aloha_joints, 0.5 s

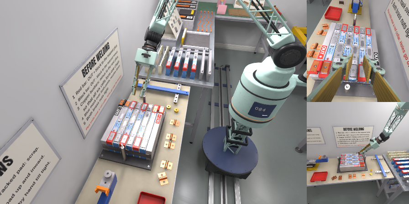R joints 88 45 112 77 47 27, 295 -746 212, 72 -9 -69, -6 -100 7, 32. Torso joints 224. Camera 1043 -472 904, -70 -17 -70, -24 97 0
[1.539, 0.782, 1.955, 1.337, 0.821, 0.463, 0.18, 0.224]

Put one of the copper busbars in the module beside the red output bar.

[1.551, 0.693, 2.226, 1.484, 0.821, 0.252, 0.18, 0.224]
